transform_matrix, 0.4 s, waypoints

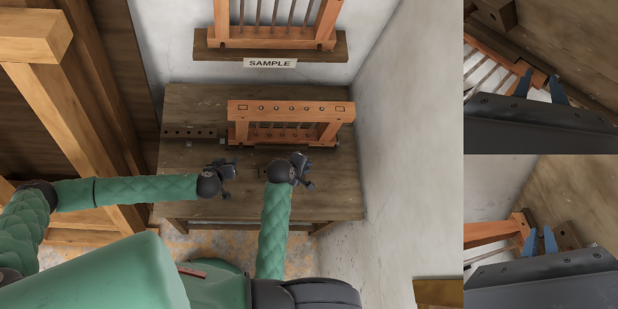R 537 -389 116, 36 -59 -73, -75 28 -59, 14. L 564 -106 84, 65 -33 -69, 4 92 -40, 36. Base. Camera 141 -118 1271, 35 0 -94, 2 -100 0
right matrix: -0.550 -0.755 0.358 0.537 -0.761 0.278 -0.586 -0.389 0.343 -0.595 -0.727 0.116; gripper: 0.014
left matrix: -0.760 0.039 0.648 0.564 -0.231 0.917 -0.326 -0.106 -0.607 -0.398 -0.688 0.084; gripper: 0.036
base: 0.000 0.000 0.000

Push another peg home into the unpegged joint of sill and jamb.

right matrix: -0.816 -0.369 0.445 0.539 -0.571 0.637 -0.517 -0.405 -0.092 -0.676 -0.731 0.099; gripper: 0.000
left matrix: -0.761 0.039 0.648 0.564 -0.231 0.917 -0.326 -0.106 -0.607 -0.398 -0.688 0.084
